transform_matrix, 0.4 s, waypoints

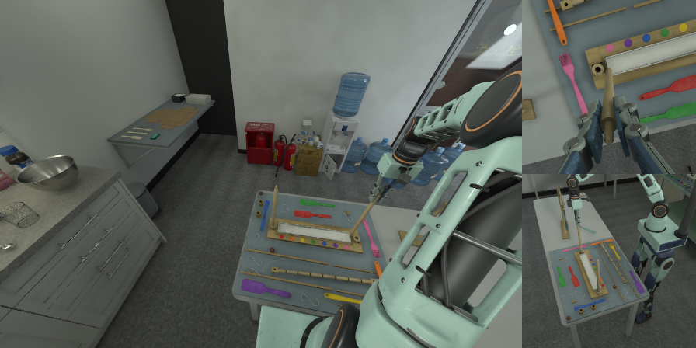R 504 -211 1087, 0 1 -100, 0 100 1, 14. Base. Camera 2 149 1599, 73 13 -67, 17 -98 0
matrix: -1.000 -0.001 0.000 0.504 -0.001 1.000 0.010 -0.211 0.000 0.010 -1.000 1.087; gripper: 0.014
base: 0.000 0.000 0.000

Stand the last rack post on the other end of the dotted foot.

matrix: -1.000 0.006 -0.001 0.496 0.006 1.000 0.005 -0.238 0.001 0.005 -1.000 1.086; gripper: 0.000
